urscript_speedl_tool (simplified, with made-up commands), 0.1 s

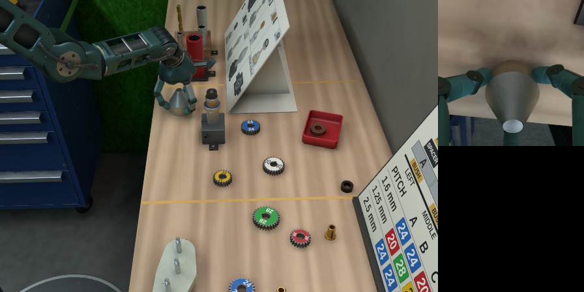R -129 834 1065, 0 100 0, -36 0 -93, 53, tips 0 -34 152, 31 18 152, -30 18 152. Base. Camera 858, -2 68 73, 100 3 0

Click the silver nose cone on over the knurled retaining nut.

speedl(in_tool([-0.001, 0.000, -0.053, 0.00, 0.00, 0.00]), a=5)
rq_move(191)
set_thumb([0.000, 0.000, 0.000])
set_index([0.011, 0.005, 0.005])
set_middle([0.000, 0.000, 0.000])
set_base([0.000, 0.000, 0.00])
